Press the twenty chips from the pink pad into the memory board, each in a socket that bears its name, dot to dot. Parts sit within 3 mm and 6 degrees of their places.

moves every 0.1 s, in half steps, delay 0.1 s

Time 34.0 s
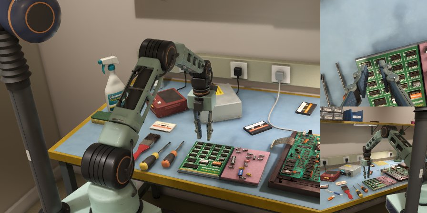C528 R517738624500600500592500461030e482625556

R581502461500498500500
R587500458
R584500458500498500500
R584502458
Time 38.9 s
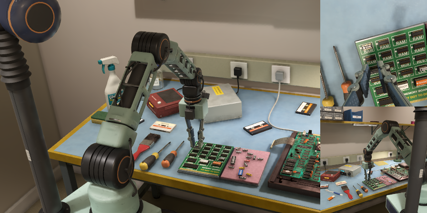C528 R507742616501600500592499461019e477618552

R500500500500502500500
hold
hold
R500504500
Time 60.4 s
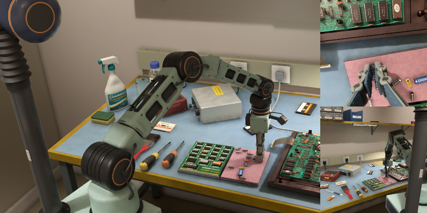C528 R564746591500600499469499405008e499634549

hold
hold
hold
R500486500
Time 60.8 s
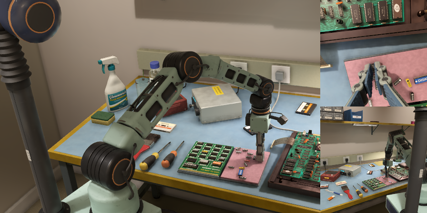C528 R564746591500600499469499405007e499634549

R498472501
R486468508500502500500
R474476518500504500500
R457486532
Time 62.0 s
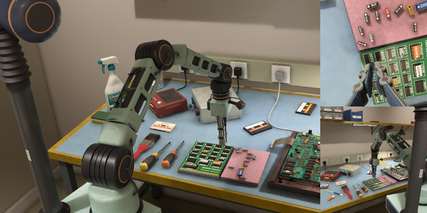C528 R530739615500600500463500407007e479627558

R446512538500504500500
R466516525
R484516513500502500500
R494510505
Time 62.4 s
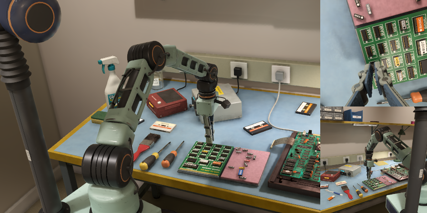C528 R520742623500600499461499408007e473629562

hold
hold
hold
R500506500
R500510500
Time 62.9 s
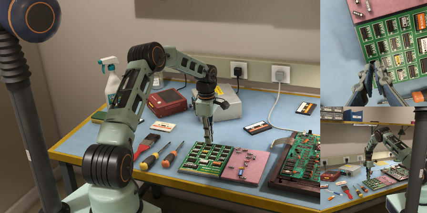C528 R520743623500600499461500408007e473630562

R500512500
R500512500
R500522500
R500536500
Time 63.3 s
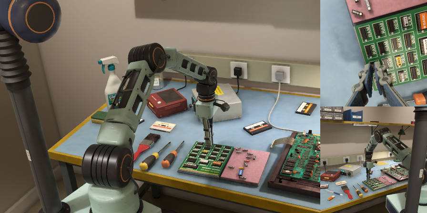C528 R520745623500600499461499408007e473631563

R500540500
R500542500
R500528500
R500512500
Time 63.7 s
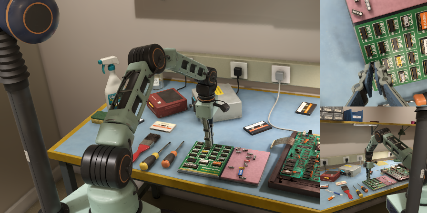C528 R520745623500600500461500408007e473632563

R500502500
R500496500
hold
R500494500
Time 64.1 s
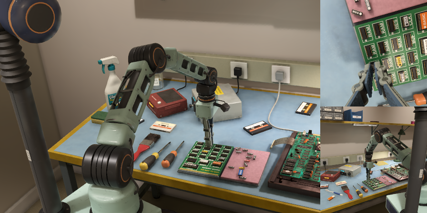C528 R520745623500600499461499408007e473631563

hold
hold
R500494500500502500510
R500494500500502500508
hold
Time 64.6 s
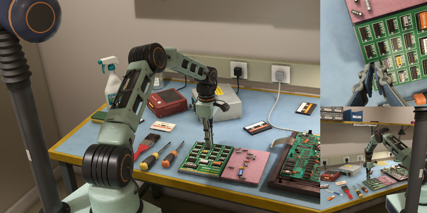C528 R520745623500600499460499408009e473631563

hold
R500496500
R500484500
R506474495500498500500
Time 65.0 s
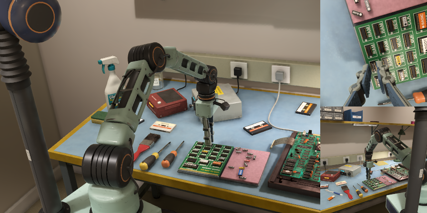C528 R520743623500600499460499408015e473631563

R517474486
R534482475500498500520
R549492466
R562500456500498500500
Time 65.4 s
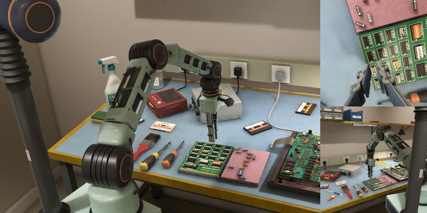C528 R525738619500600499461500408017e474627560

R569502452500496500500
R574500448
R577500446500498500500
R576500447500498500500
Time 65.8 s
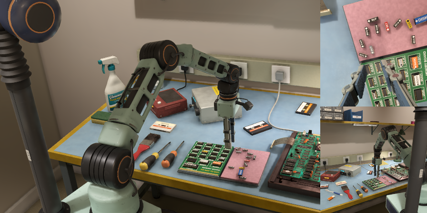C528 R540738608500600499463500407035e482627556

R576500447500498500500
R568504451500496500500
R556510461
R540512473
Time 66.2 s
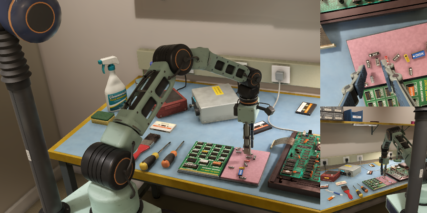C528 R556739597500600500465499406035e492629551

R523514484499498498500
R509510492
R503504497
hold
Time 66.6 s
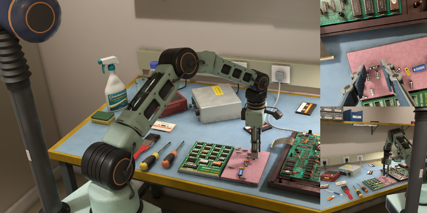C528 R560741594500600499466499406035e496631550

hold
hold
R498508501
R500516500
R500520500
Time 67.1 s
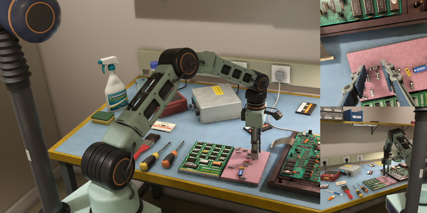C528 R560742594500600499466499406035e496631550

R500516500
hold
hold
R500500500500500500465
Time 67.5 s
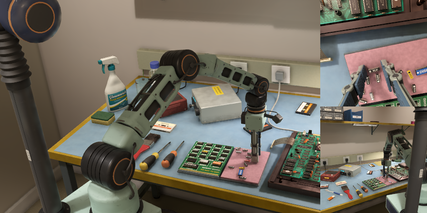C528 R560745594500600499466499406035e497633550

hold
hold
hold
hold
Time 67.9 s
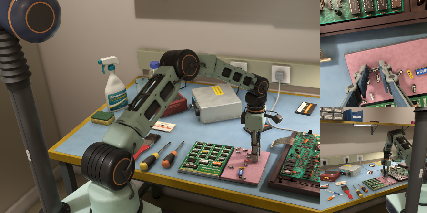C528 R560745594500600499466499406025e497633550

hold
hold
hold
R500486500
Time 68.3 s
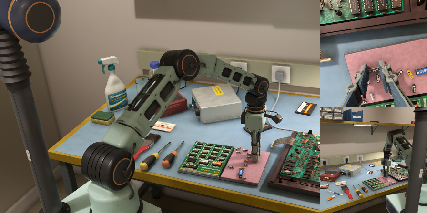C528 R560745594500600499466499406024e497633550

R500472500500498500500
R491468502500486500500
R481476505500474500500
R466486509500466500500
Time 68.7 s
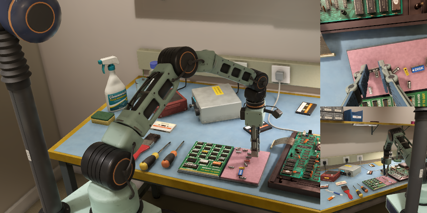C528 R559740594501600499473500404024e496630549

R456496512500462500500
R449500513500462500500
R444500514498464501500
R443500515500464503500
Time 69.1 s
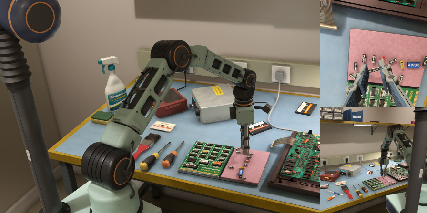C528 R549739597501600499501499400024e491624549

R440500515501462502500
R440500515500464500500
R442500513500464500500
R443500515498464501500
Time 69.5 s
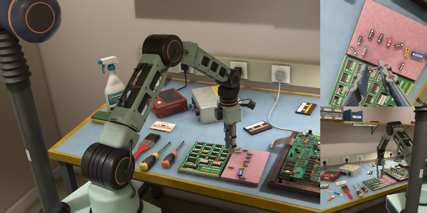C528 R536739600501600500529499404024e486619548

R444500514500464500500
R443500515500464500500
R440500515500462500500
R440500515500462503500
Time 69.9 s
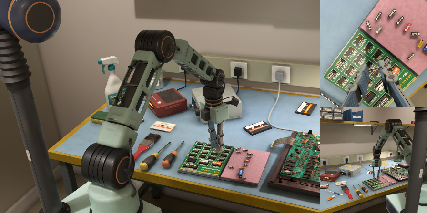C528 R523739603501600500554499416024e481616548

R442500513500464503500
R443500515500464500500
R444502514500464500500
R452506513500462500500
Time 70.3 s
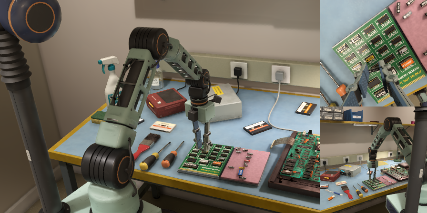C528 R511739607501600500576499435024e477613548

R463510509500464500500
R477514506501468502500
R487516503501474502500
R496512501500486500500
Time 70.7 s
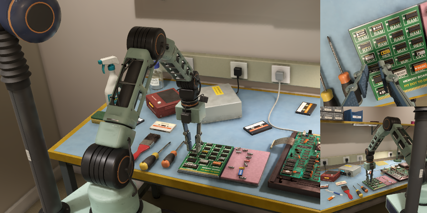C528 R503741609501600500590499456024e475613549

hold
hold
hold
R500504500
R500508500500498500500
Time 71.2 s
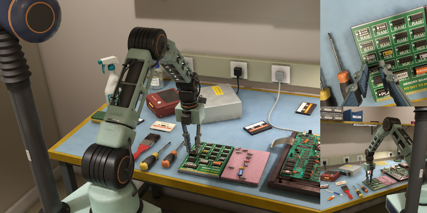C528 R503742609501600500592499460024e476614549

R500512500
R500514500
R500522500
R500534500
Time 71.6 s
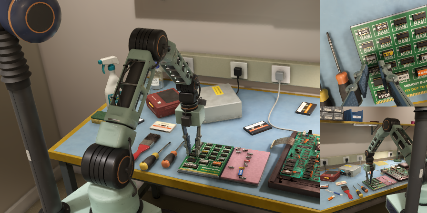C528 R503744609501600500592499461024e476615550

R501538502
R501540502
R500526500
R500512500
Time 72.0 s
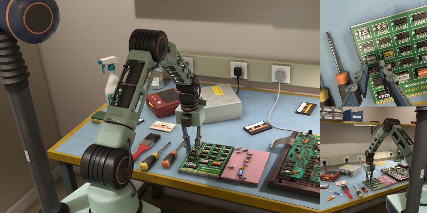C528 R503745609501600500592500461024e477616550

R500502500
R501496502
R501494502
hold
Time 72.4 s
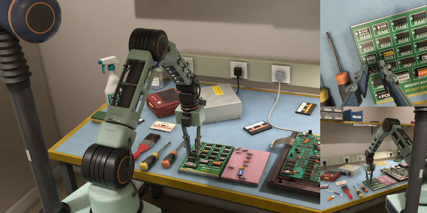C528 R503745609501600500592499461024e476615550

hold
R501494502500500500510
R501494502500500500506
hold
hold
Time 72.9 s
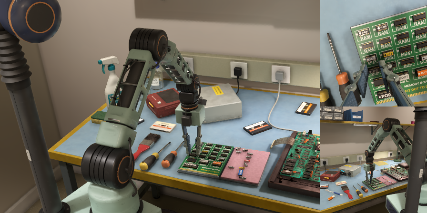C528 R503744609501600500592499461030e476615550

R499496498
R499486498
R507478497
R521476494500502500500
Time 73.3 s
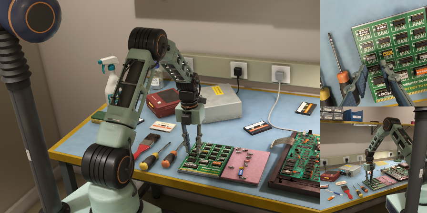C528 R503742609501600500592499461030e476614549

R541482490
R560492485
R576500480498502501500
R586502477
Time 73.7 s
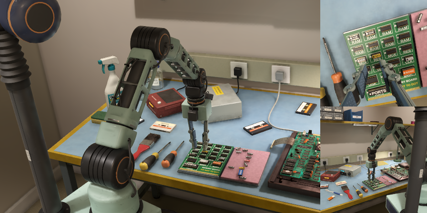C528 R512738607501600500592499460030e479613546

R592500477500502500500
R592500477
R595500478502502499500
R594502476
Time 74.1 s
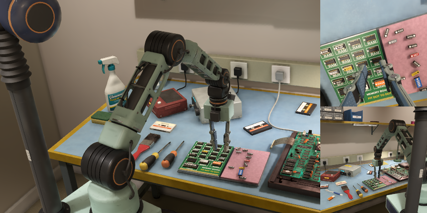C528 R531738601500600500591500458030e489617544

R586504477500502500500
R570508482
R550514488
R528514493500502497500
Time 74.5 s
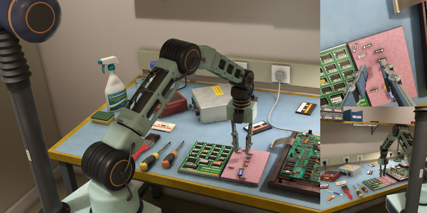C528 R550739597500600500590500457030e499624542

R513510497
hold
hold
R500500500500500500500
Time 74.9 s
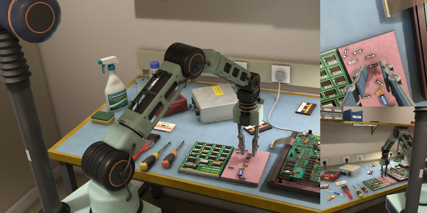C528 R554741596501600500590499456030e501626542

hold
R500504500
R498512501
R498518501
R500516500
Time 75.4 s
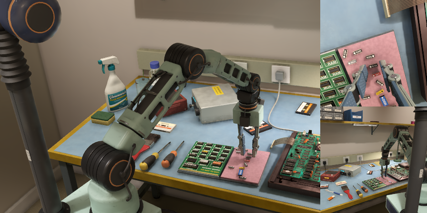C528 R554743596501600500590499456030e501627542

R502512499
hold
hold
R498500501500500500470
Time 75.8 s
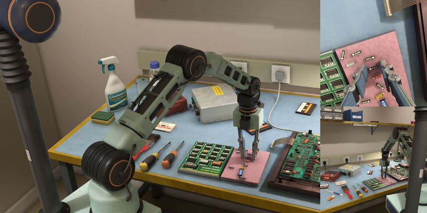C528 R554745596501600500590499456030e502628542

hold
R500500500
hold
hold
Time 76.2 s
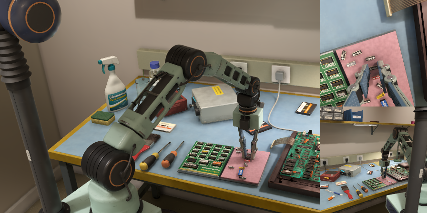C528 R554745596501600500590499456020e501628543

hold
hold
hold
R500484500
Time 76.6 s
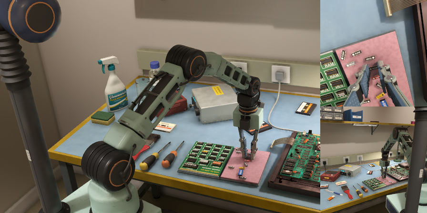C528 R554745596501600500590499456019e501628542

R498470501
R492468509
R482476519500498500500
R471488534
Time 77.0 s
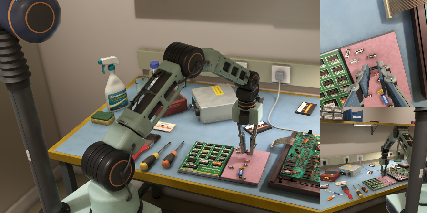C528 R553740597501600500590499457019e500626542

R462496546500498500500
R456502553
R451502557500498500500
R456506551500496500500
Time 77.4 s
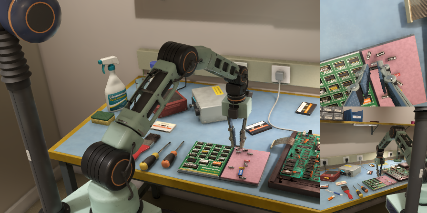C528 R544739607501600500591499458019e496626546

R466512540
R480516526
R490516513501498502500
R497510505
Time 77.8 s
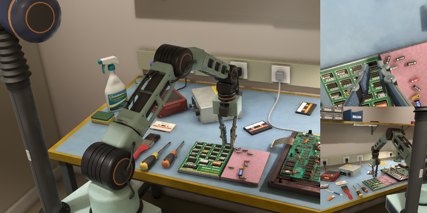C528 R538741615501600500591499460019e493630551

R498504501
hold
hold
R500504500
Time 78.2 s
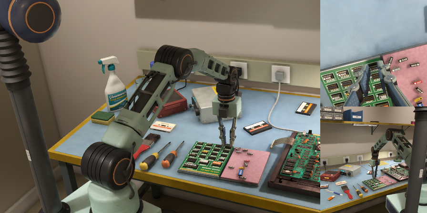C528 R537742615500600500592500460019e493631552

R500508500
R500512500
R500514500
R500522500
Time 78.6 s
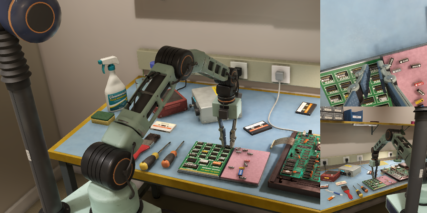C528 R537744615500600500592500460019e493631552

R500534500
R500542500
hold
R500526500
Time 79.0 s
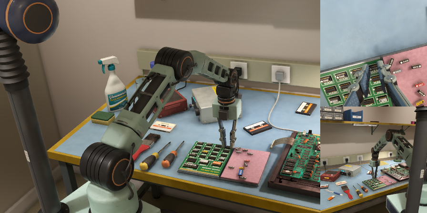C528 R537745615501600501592500460019e494633553

R500510500
R500502500
R500494500
hold
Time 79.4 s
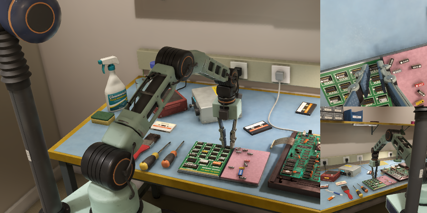C528 R537745615500600500592500460019e493632552

hold
R500494500502500499510
R500494500500500500506
hold
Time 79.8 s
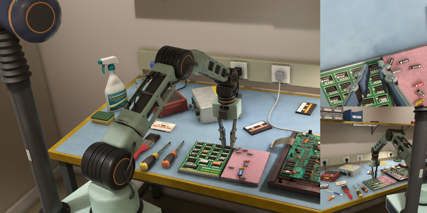C528 R537744615501600501592500460026e493631552

hold
R499496498
R499484498
R501478492
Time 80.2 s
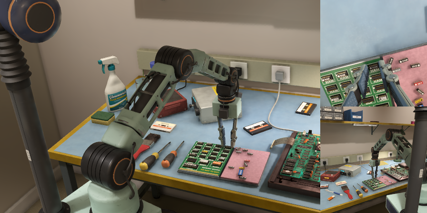C528 R537743615500600500592500460025e493631552

R504478479500496500500
R507482458
R508490437500496500500
R512498419500494500500
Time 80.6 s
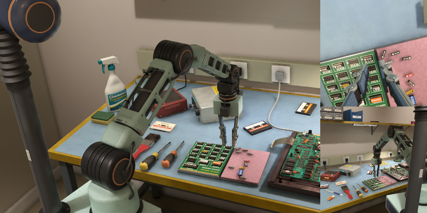C528 R538739609500600500593500462025e493626548

R513500408500494500500
R514500402500496500500
R512500400500496500500
R511502409498494501500
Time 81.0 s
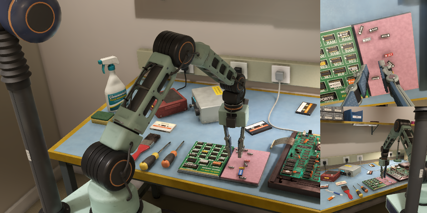C528 R541739588501600501594500466025e494615537

R510508426498494501500
R507514451497496500500
R503514472497496500500
R502510486
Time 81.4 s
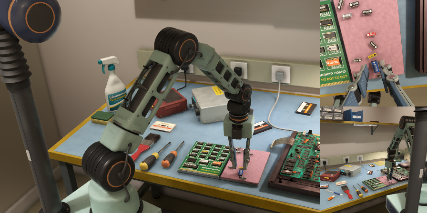C528 R543741574501600500595499470025e496611529

hold
R500500500500500500500
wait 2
R500510500
R500518500
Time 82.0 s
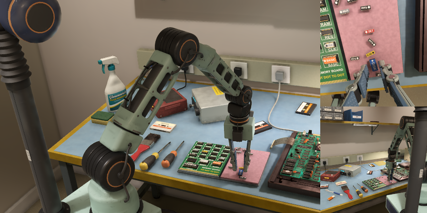C528 R543741573501600500596499470025e496611529

R501518502
R500514500
R500508500
hold
